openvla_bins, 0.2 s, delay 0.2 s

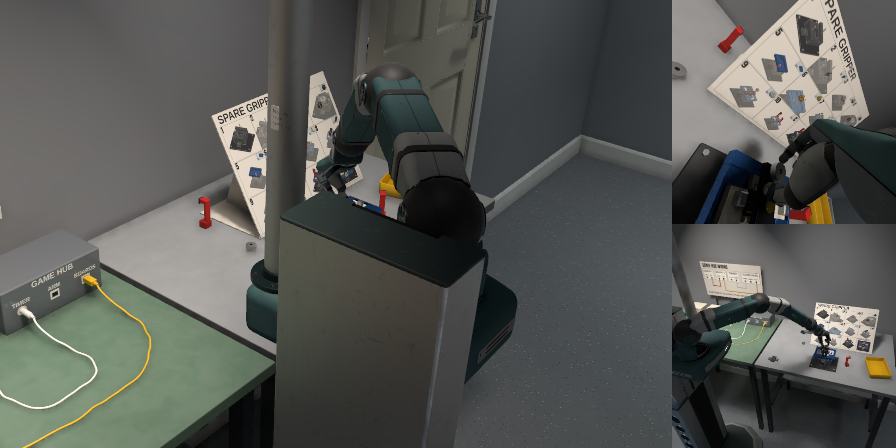R 3 -62 1982, 20 76 61, -52 -45 73, 20, tips 16 23 124, 15 71 125, 6 44 74. Base. Camera 1017, 6 -87 -49

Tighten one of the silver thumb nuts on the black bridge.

128 128 128 128 128 128 40 128 129 128 128 125 128 128 128 128 128 128 128
